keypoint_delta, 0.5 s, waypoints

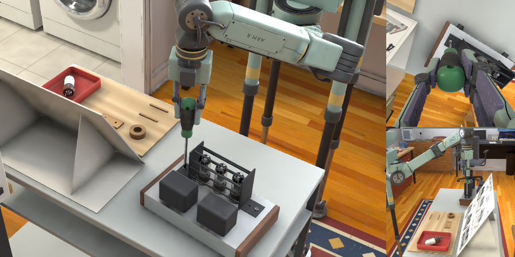R 25 811 1004, 0 100 -1, 99 0 -13, 31. Base. Camera 1037, 3 65 76, 100 -4 0

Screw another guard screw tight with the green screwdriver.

R501501497537500532465500472 B500500500
